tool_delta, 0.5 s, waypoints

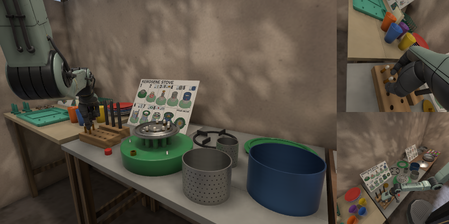R -386 270 860, 0 100 -1, -21 1 98, 14, tips 20 33 148, 20 80 150, 8 52 89, -13 49 80. Base. Camera 357, -1 25 97, 100 3 0

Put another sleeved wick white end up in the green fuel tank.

R500500503500500500491t500507500i501493500m500500500r500500500
